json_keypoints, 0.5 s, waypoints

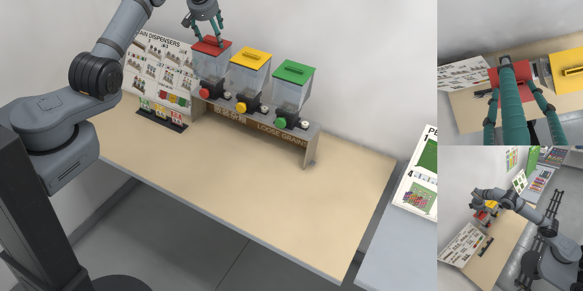R 816 6 408, 40 1 -91, 47 -86 20, 90. Base. Camera -329 -772 1164, 60 40 -69, 55 -84 -1
{"arm": {"points": [767.5, 5.8, 518.1, 790.4, 53.7, 397.3, 841.7, -40.8, 419.4]}, "base": [0.0, 0.0, 0.000]}

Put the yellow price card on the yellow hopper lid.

{"arm": {"points": [750.0, 7.0, 545.4, 776.1, 50.4, 425.7, 819.8, -37.3, 445.0]}, "base": [0.0, 0.1, 0.000]}
